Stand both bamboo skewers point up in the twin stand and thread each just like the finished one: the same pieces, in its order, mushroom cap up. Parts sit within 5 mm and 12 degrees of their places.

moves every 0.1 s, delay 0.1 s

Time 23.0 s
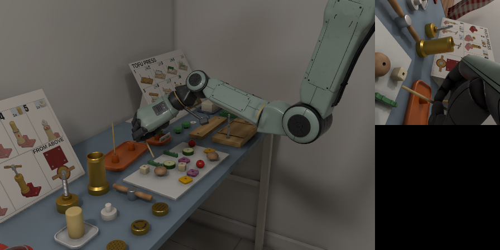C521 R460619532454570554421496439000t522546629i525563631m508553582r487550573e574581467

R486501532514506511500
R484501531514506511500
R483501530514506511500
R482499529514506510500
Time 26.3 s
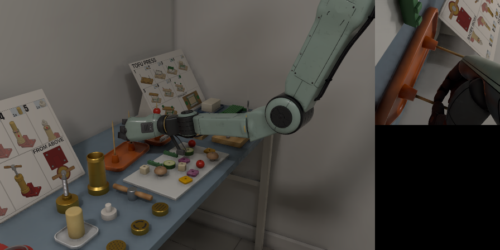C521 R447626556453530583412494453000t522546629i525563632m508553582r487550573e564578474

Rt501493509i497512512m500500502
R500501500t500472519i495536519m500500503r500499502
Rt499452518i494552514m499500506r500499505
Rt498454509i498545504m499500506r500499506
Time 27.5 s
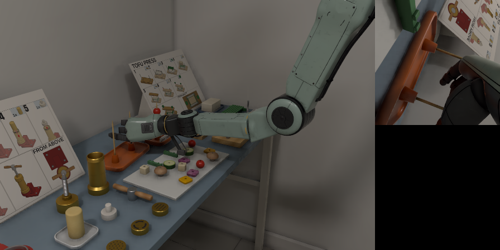C521 R448625553454533582412495453070t520496649i520619650m508552590r487549579e566579472

R506497490495501498500t500511500i500490500
R504498493494502497500t500511500i500490500
R504499495494503497500i500490500
R504499496494503497500t500506500i500490500
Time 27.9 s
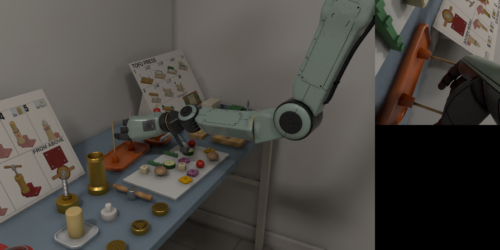C521 R451625549458542581410495456049t520510649i520604650m508552590r487549579e569580469

R505499496493503497500t500504500i500494500
R507499495492504496500t500504500i500495500
R508499493490505495500t500499500i500499500
R508498493488506495500t500503500i500495500m500500498r500500499
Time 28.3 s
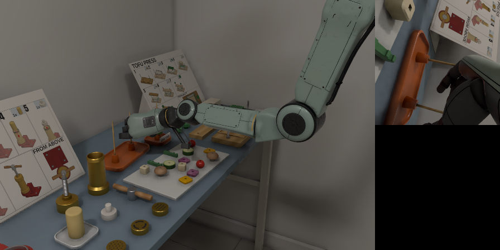C521 R454625546467556576407495463043t520513649i520598650m508552590r487549579e570581467

R509498494487508495500t500501500i500498500m500501500r500500501
R510499493486509495500t500503500i500497500m501500500r500499500
R511499493486510496500i500501500m500500501r500500501
R510499493486511496500
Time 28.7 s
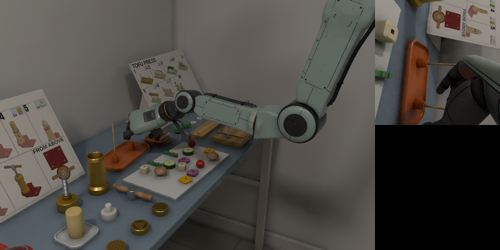C521 R459625543479570568403495475039t520515649i520596650m508553589r487548580e570581467

R510499493486512497500
R509499493486512497500
R509499494487512498500
R509499495487513499500
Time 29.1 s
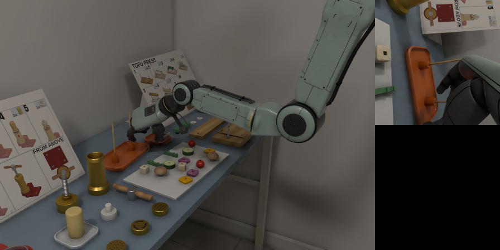C521 R464625540493584554400496494039t520516649i520597650m508552590r487548580e569580467

R509500494487513499500
R509500494488513500500
R509500494488513501500
R509500495488514501500
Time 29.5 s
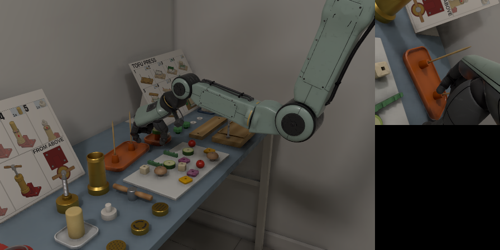C521 R469626536503594535402496518039t520516649i520597650m508552590r487548580e569580467

R508500495489514501500
R508500495490514502500
R509500495490514503500
R509501495490514503500
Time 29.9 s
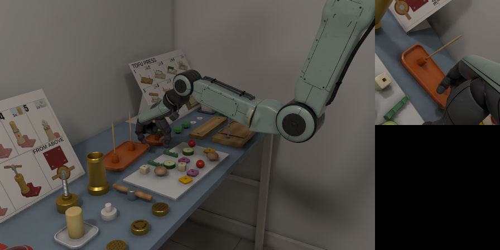C521 R473626533505598520407497537039t520516649i520597650m508552590r487548580e570581467

R508501495491514504500
R508500495491515504500
R508501495491515505500
R509501495492515505500
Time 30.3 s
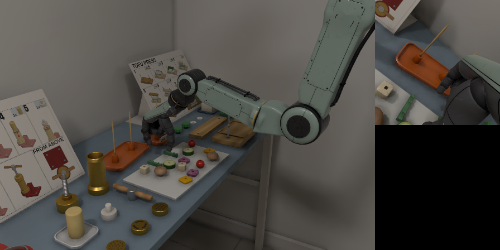C521 R476626531501600505418498558039t520516649i520597650m508552590r487548580e573581465

R509501495493515505500
R509501495493515505500
R508501495494515506500
R508501495494515506500
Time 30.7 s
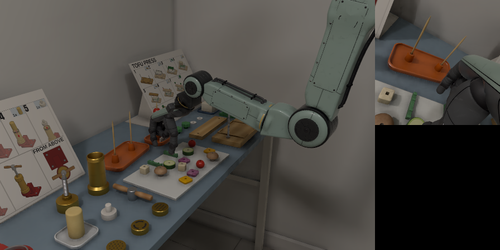C521 R479627528492600495435498576039t520516649i520597650m508552590r487548580e577582462

R509502495494516507500
R508502495495516507500
R508502494496515506500
R508501494496515507500
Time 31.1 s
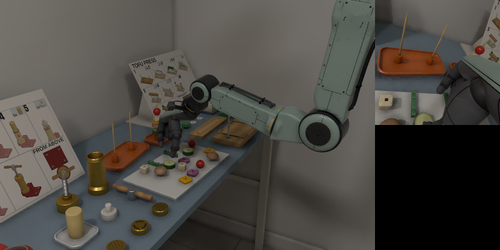C521 R483627525480597491455499589039t520516649i520597650m508552590r487548580e583583458

R509502494497516507500
R508501495497516507500
R508502494497516507500
R507502495498514507500
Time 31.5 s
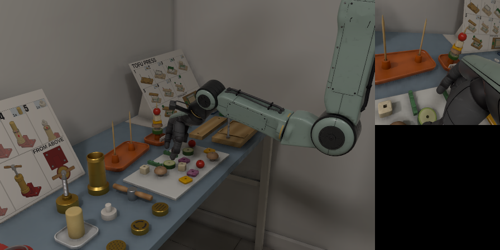C521 R486628523467594492478500598039t520516649i520597650m508552590r487548580e589584454

R503501497500508504500
R501500499
hold
hold
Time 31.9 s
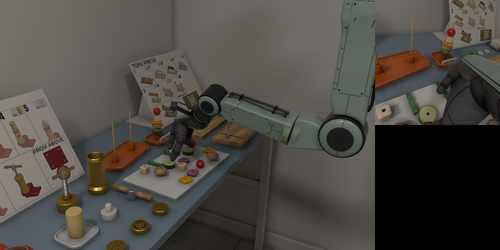C521 R487628522463593495485500599039t520516649i520597650m508552590r487548580e591584453

R497508500t500502500i500498500
R495516499t500505500i500495500
R495517499
R497515500t500504500i500495500
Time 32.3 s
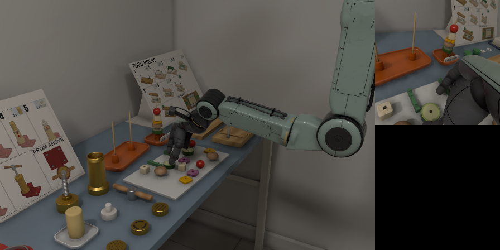C521 R485634522463593495485500599033t520520649i520592650m508552590r487548580e590584453

R499514500t500504500i500495500
R500512499499500500500i500495500
R500506499t500504500i500495500
Rt500504500i500496500
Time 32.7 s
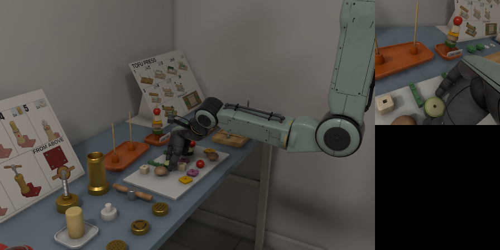C521 R485638522463593494485501599027t520523649i520587650m508552589r487548580e589584453

Ri500495500
Rt499504500i500495500
Rt499505500i500495500
Rt499505500i500495500
Rt499503499i500497499r500500499
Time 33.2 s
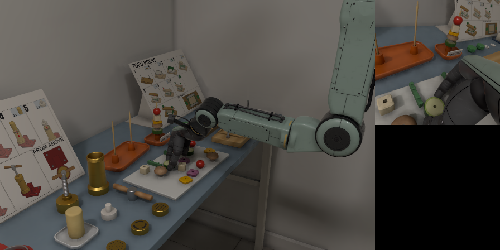C521 R485638522463593494485501599022t520526649i520583650m508552589r487548580e589584453

Rt500506498i501494498m500500497r500500497
R500500500t500508498i501492498m500500496r500500496
R500493500
R499485501t500507499i500494499m500500496r500500496
R495479502t500504500i500497500m500500496
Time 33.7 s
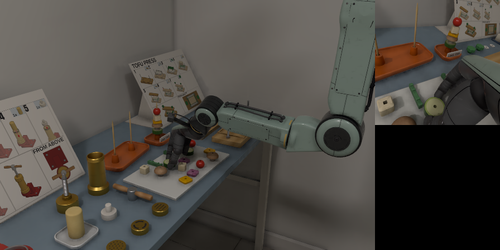C521 R484634522463593494485501599021t520527648i520582650m508553584r487549575e589584453

R489474503m500500496r500500497
R479470506r500501498
R469467508
R463465510
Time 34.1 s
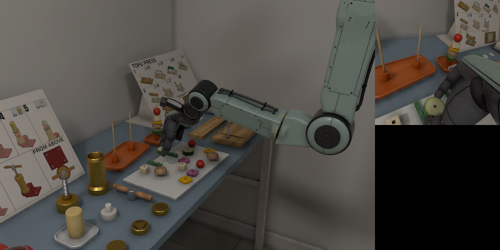C521 R474620525463593494485500599021t520527649i520583650m508553581r487549572e581583458

R460466511
R459468511
R460470511
R465473510
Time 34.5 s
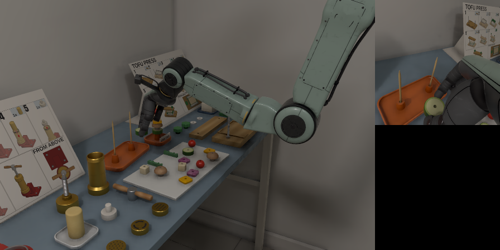C521 R456606530463593494485501599021t520527649i520583650m508553581r487550572e562579467

R470478508
R476482506
R481486505
R489492503
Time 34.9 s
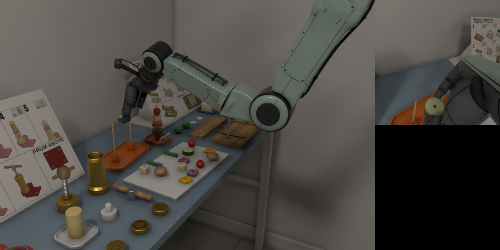C521 R446599532463593494485501599021t520527649i520583650m508553581r487550572e550574471

hold
hold
hold
R492500498
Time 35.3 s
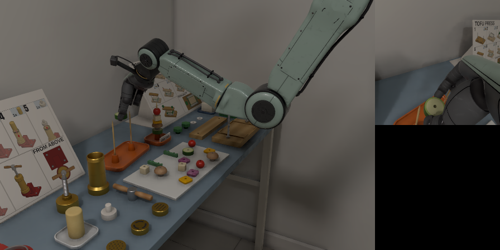C521 R446599533463593494485501599021t520527649i520583650m508553581r487550572e550573472

R484501496
R483502495
R487502496
R493501499
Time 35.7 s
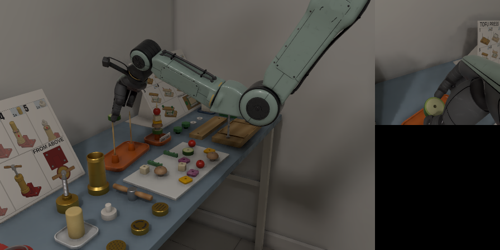C521 R439600531463593494485501599021t520527649i520583650m508553581r487550572e545571472

R498502501
R500503502
R500504502
R500504501
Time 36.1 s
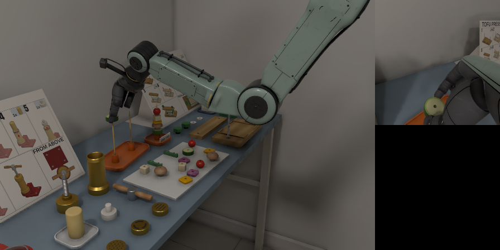C521 R438601531463593494485500599021t520527649i520583650m508553581r487550572e545571472

R501505501
R501507500
R500510499
R500514499
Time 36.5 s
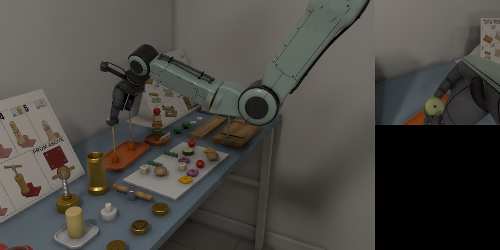C521 R438604531463593494485501599021t520527649i520583650m508553581r487550572e545571472

R500519499
R500526500
R500531500t501503499m500500501r500500501
R500534500
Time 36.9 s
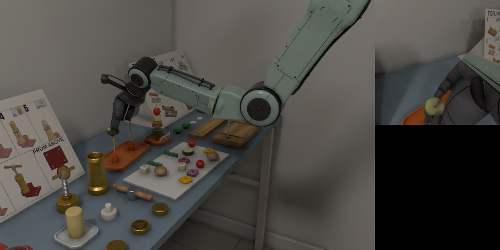C521 R438615531463593494485501599021t520527649i520583650m508552581r487550572e547572472

R500534500
R501528500t501505500i501494499m500500499r500500499
R501521500t501506499m500501498r500501498
R501515500t501507499i501493498m500501497r500501497
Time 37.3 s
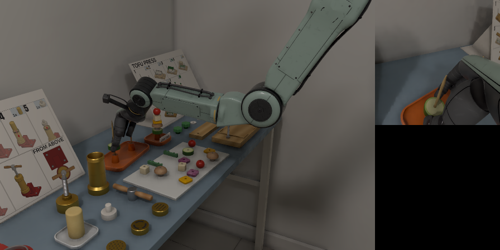C521 R438628531463593494485501599021t521527649i520582650m508553581r487550572e547572471

R500511500t500504499i500496499
R500506500m500500501r500500501
hold
Rm500499502r500499502
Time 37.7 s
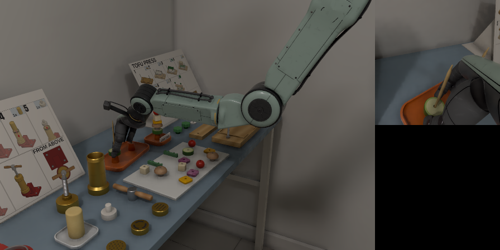C521 R438631531463593494485501599022t520527648i520582650m508553580r487550571e547572471

Rm500500502
hold
Rt500502500i500498500
R500501500t500501500i500499500m500500499
R500502500t500499500i500501500
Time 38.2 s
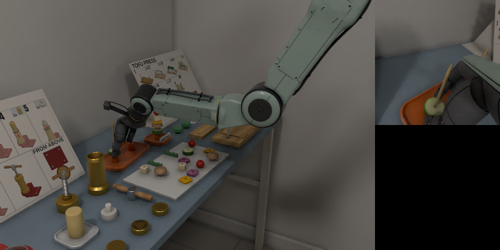C521 R438631531463593494485501599022t520526649i520583650m508553582r487550572e547572471

hold
Rt500499500i500501500
Rt500499500i500501500
Rt500495500i499504500
Rt500492500i500509500m500500503r500500503
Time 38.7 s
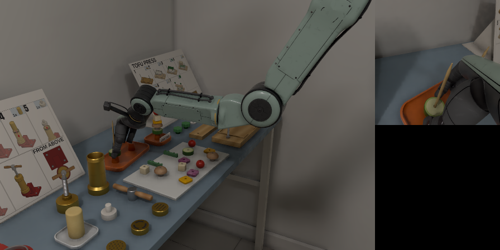C521 R438631531463593494485500599025t520525649i520585650m508553581r487550572e547572471

Ri500509500m500501504r500499505
R501499500t499502500i500501500m500500507r500499506
R509496501t500501500i500500499
R519494503500499500500t500497500i500503500m500499504r500500502
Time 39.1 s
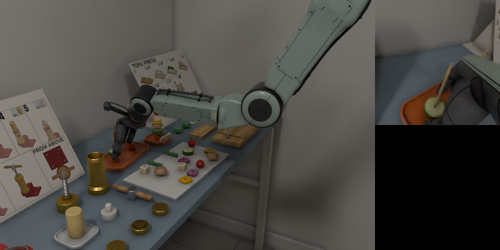C521 R439631531463593494485500599033t520520649i520592650m508553587r487548578e548573471

R527494505500497500500t500495500i500506500r500500501
R531494507500497500500
R537496510500497500500
R542498511500496500500
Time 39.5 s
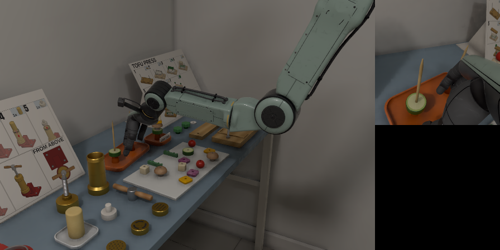C521 R454628535463593493481500598039t520516649i520597650m508552589r487548579e560578469

R545500512500495500500
R546500513500495500500
R546500513500496500500
R546500513500496500500
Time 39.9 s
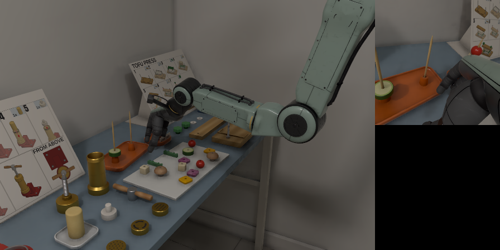C521 R472628539464593490475500597039t520516649i520597650m508552589r487548579e575582465

R545500512500495500500
R543500512500496500500
R537501511500497499500
R530501509500497499500
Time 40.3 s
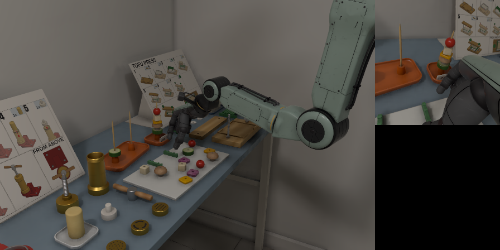C521 R493628545464593488468500595039t520516649i520597650m508552589r487548579e584583460

R524501507500497500500
R520500506500498500500
R513500503
hold
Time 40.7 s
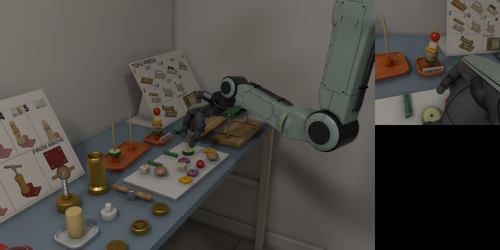C521 R502628547465593487465500594039t520516649i520597650m508552589r487548579e586583458

hold
hold
R497508500t500505500i500497500
R495515499t500506500i500495500
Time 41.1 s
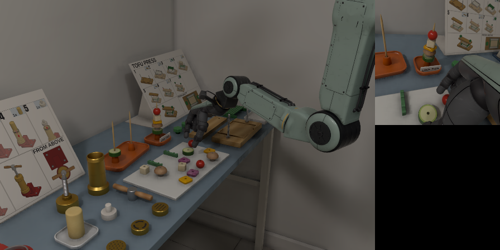C521 R502629547465593487465500594038t520517649i520596650m508552589r487548579e586583458

R495517498t500506500i500495500
R497516499t500504500i500495500
R499514499t500503500i500495500
R500511499t500503500i500495500
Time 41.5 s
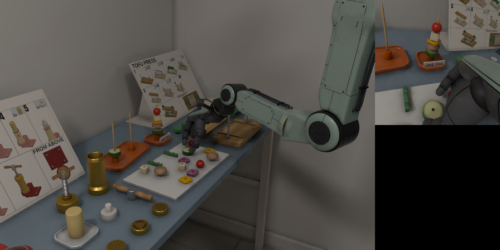C521 R500636547465593486465500594029t520523649i520591650m508552589r487548579e586583458

R500506500t500503500i500495500
Rt500504500i500495500
Ri500495500
Rt499504500i500494500
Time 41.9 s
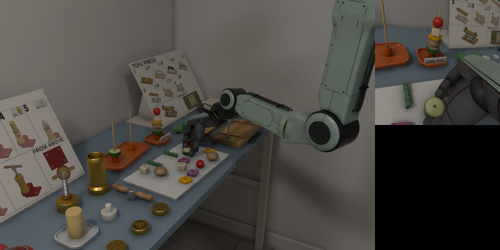C521 R500638547465593487465500594024t520525649i520585650m508552589r487548579e586583458

Rt499501500i500497500
Rt500504499i501496499
Rt500508498i501493498m500500497r500500497
Ri501493498m500500496r500500496
R500500500t500509499i501493499
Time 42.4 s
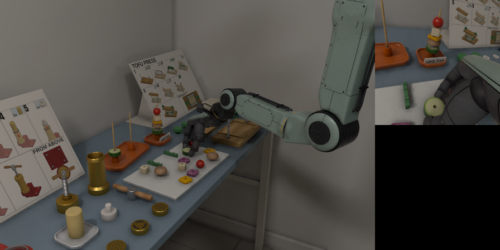C521 R500638547465593487465500594021t520526648i520582650m508552587r487548578e586583458

R500494500t500508499m500500496r500500497
R499487500t500507499i501494499m500500496r500500497
R496481501t500504499i500496499m500500496r500500497
R492477502500501500500m500501497r500501497
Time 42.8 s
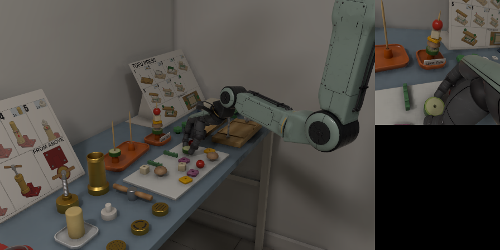C521 R500634547465593487465500594021t520527649i520583650m508552582r487548573e586583459

R483474504500502500500m500501499r500502499
R474471506500502500500m500500501r500501500
R467469508500502500500
R463470508500502500500t500506499i501494499m499500500
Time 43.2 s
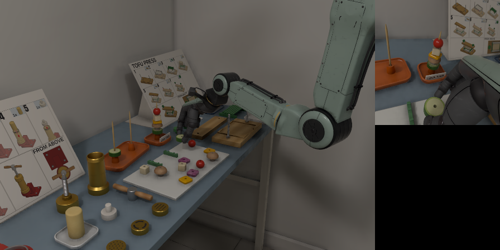C521 R491622549464593488468500595022t520527648i520583650m508553581r487550572e579582465

R461471509500502500500i501493499m500500499r500500499
R460472509500502500500t500507499m500501498r500501498
R460474509499502500500t501508499i501492498m500501497r500501497
R462476509500502500500m500501497
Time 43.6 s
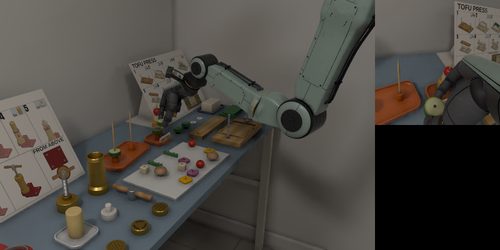C521 R473610553464593489471500596022t520527648i520582650m508553580r487550570e566578475

R468479508500502500500m500500497r500501498
R473483506500502500500t500507499i500494499
R478486506t500508499i501493499
R482489504500501501500t500505499i500496499m500500501r500500501
